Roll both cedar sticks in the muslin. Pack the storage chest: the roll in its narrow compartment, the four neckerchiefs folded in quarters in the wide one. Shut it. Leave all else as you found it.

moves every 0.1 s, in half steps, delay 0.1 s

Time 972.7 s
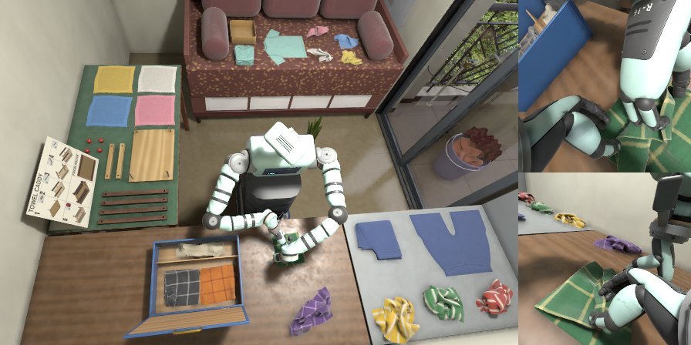C563 R567888343545589508523496403029t512519604i518560605m503560605e469838356 L563888319546588506588453512029t513482604i518440605m503440605e620814358

R448494503 L474494495499500510500
R448492505 L474494495499500510500
R450490507 L474496495498500508500
R452488507 L476494493498500508500
R460480506 L478484493498500508500
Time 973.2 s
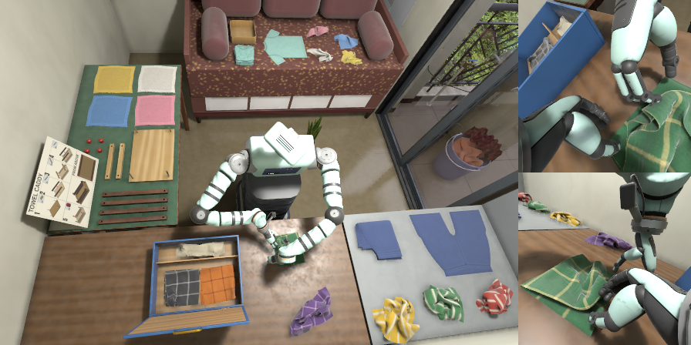C563 R553886344545589507523496403029t512519604i518560605m503560605e455832362 L556888317539592505591461512029t513482604i518440605m503440605e616817358

R472468504 L484472493498500506500
R482458503 L490460491500500506500e490484499
R490452501500498502500 L498454492500500506500
R498456496500492504500e500450496 L514456495498500508500
R504466492500486506500e504454494 L532464498497500510500
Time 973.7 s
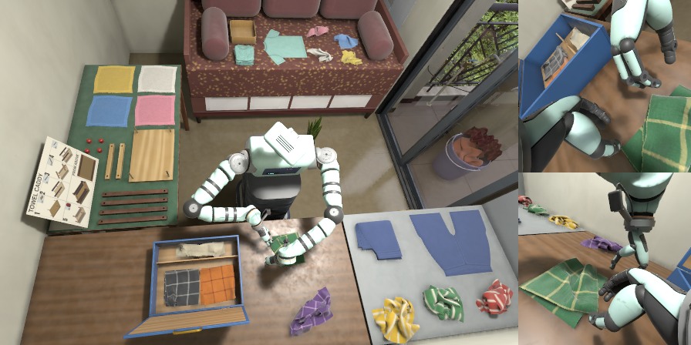C563 R548877344544589508525496403029t512519604i518560605m503560605e450824364 L553879314534594504593466512029t513482604i518440605m503440605e615814357

R509472490498482508500 L544468500499498510500
R511476491497478510500 L548470501499498510500
R511476491497478510500 L550472501499500512500
R509476488496480508500 L550472503499500512500
R509476488496480508500 L550472503499500510500
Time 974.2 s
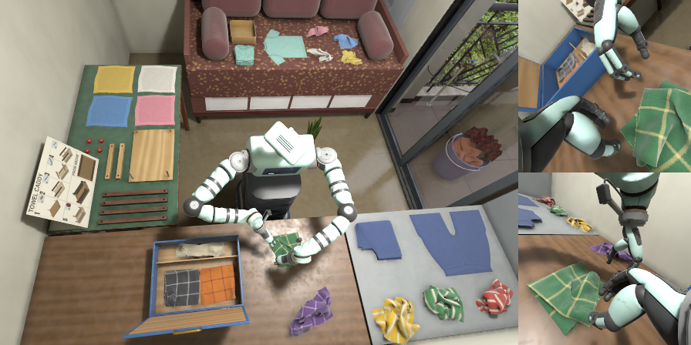C563 R550870340534593513544497410029t512519604i518560605m503560605e452812362 L566871313523597503596477514029t513482604i518440605m503440605e634810360

R511476491497478510500 L550472501499500510500
R511478491497478510500 L550474501499498510500
R509478490497480510500 L548474501499498512500
R506480492498482508500 L540478502499500510500
R506484494498486506500 L532480502500500506500
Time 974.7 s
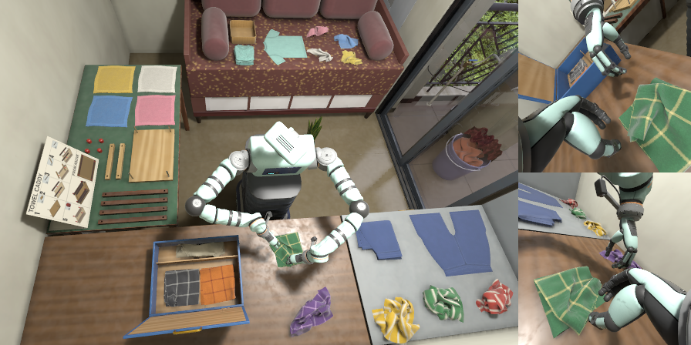C563 R551864337523596517561499421029t512519604i518560605m503560605e456804360 L579864313513599502598487515029t513482604i518440605m503440605e647810365

R504488496498492504500 L522484501500500504500
R502492498498494502500 L514490503
L508494502500500502500
R500496502
hold
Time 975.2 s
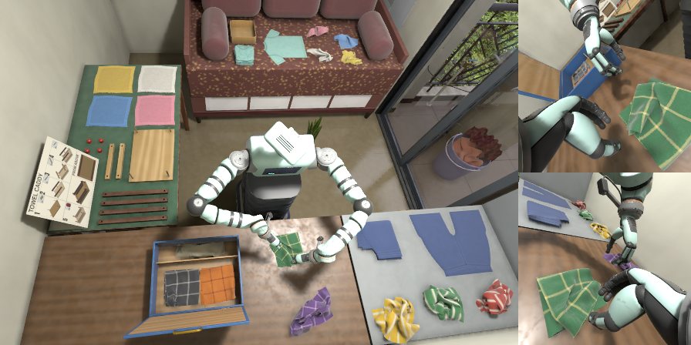C563 R552863336520597517565500424029t512519604i518560605m503560605e457803360 L582862313510599501598490514029t513482604i518440605m503440605e650810367

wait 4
L498496502
hold
hold
L500498504
hold
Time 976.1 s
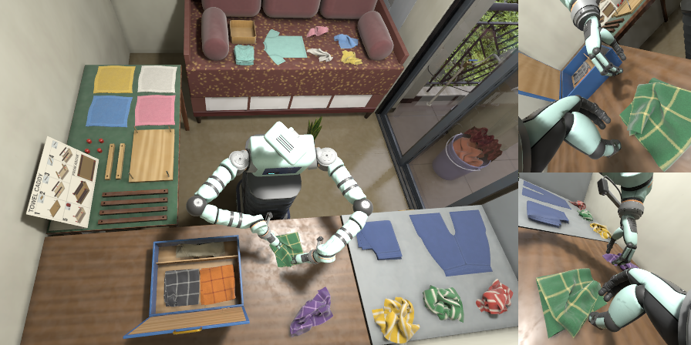C563 R552863336520597517565500424029t512519604i518560605m503560605e457803360 L582862313510599502598490515029t513482604i518440605m503440605e650810367

R502498500500496500500t500494500i500506500m500506500 L506498508t500506500i500495500m500494500
R504498492498490502500 L513498517e512492507
R509498484496482502500 L521498527500498502500e527494516
R513496479494474502500 L530498538500498504500t500502500i500498500e539498524
R517496475492472504500 L536500544500500504500e544502530
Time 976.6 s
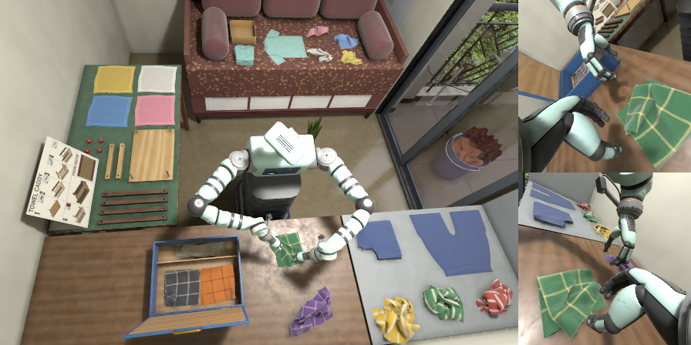C563 R553863334518597517571499429039t512514604i518566605m503566605e458803359 L584862316510600501598490515039t513487604i518435605m503435605e654808369

R518496473490470503500 L538500544500500504500
R516498473492468502500 L536500544500498504500
R514498473492470502500 L536500544500500504500
R515500475492470504500 L532502544500500504500
R519502479492470504500 L526502543502500504500
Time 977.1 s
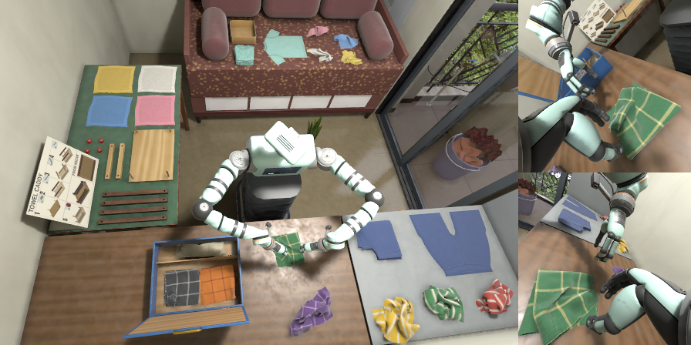C563 R557863325510599513589497455040t512513604i518566605m503566605e465807354 L595863329505600500599495516040t512487604i518434605m503434605e669808381

R529504486492470502500 L516506541502498504500
R538508494492470504500 L502514538500498504500
R546512501490468503500 L492518536
R550512503490468501500 L488518535500500502500
R550512503492470502500e559520483 L486518533500500504500
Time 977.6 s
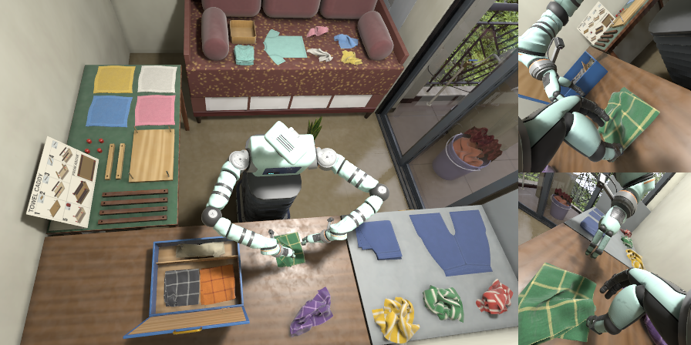C563 R566866322504600509598498481041t512513604i518566605m503566605e475812350 L597867338502600500598498517040t512487604i518434605m503434605e674809386

R548512503492470504500 L484516533500500504500
R548514503492470504500 L484518535
R548516503492470502500 L484520533500498502500
R548524505492478502500 L482526527e498510496
R548538507496488502500 L479536519500500502500e491518485
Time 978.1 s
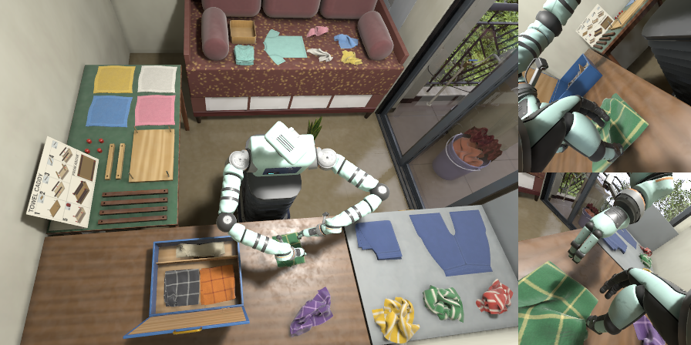C563 R580871322500600502599500511041t512513604i518566605m503566605e491818347 L593873347499600499598501518040t512487604i518434605m503434605e676811388

R544548508498496500500 L475546513e485528479
R538556508 L475552509
R528554506 L480548505
R516548505 L488542503500500500500
R506534504 L494532504
